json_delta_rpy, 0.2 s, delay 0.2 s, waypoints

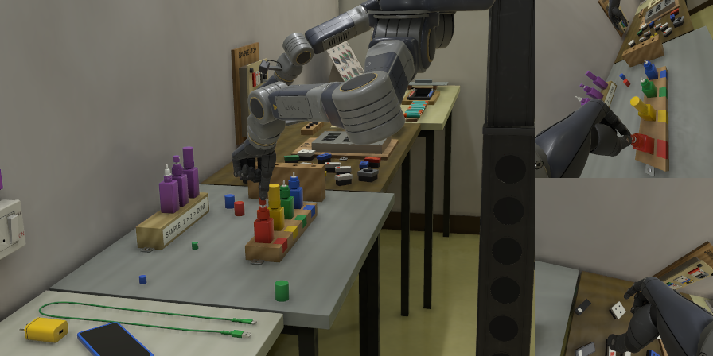R 537 -371 171, 1 1 -100, 88 -48 0, 47, tips 15 4 124, 15 89 125, 6 43 74, -10 40 66, -22 39 60. L 369 198 137, 1 0 -100, -61 79 -1, 0, tips 14 -40 125, 17 -50 125, 7 -43 73, -10 -40 65, -21 -39 59. Base. Camera -116 1641 576, 30 -92 -26, -95 -30 -4

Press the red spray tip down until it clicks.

{"right": {"position": {"x": 2.1, "y": -0.3, "z": -0.5}, "rotation": {"roll": -0.2, "pitch": 0.3, "yaw": 0.2}, "grip": 0.48, "thumb": {"thumb_x": -0.3, "thumb_y": 0.8, "thumb_z": 0.3}, "index": {"index_x": 0.1, "index_y": -0.1, "index_z": -0.4}, "middle": {"middle_x": 0.0, "middle_y": 0.4, "middle_z": -0.7}, "ring": {"ring_x": -0.3, "ring_y": 0.1, "ring_z": -0.4}, "little": {"little_x": 0.2, "little_y": 0.0, "little_z": 0.0}}, "left": {"position": {"x": 4.5, "y": 1.8, "z": 10.2}, "rotation": {"roll": 0.0, "pitch": 0.5, "yaw": 0.0}, "thumb": {"thumb_x": 1.1, "thumb_y": 7.4, "thumb_z": 0.1}, "index": {"index_x": -1.5, "index_y": -10.4, "index_z": 0.7}, "middle": {"middle_x": 0.0, "middle_y": -0.1, "middle_z": 0.5}, "ring": {"ring_x": -0.2, "ring_y": 0.0, "ring_z": 0.6}, "little": {"little_x": 0.1, "little_y": 0.0, "little_z": 0.6}}, "base": {"forward": 0.3, "left": -0.1, "turn_left": 0.0}}
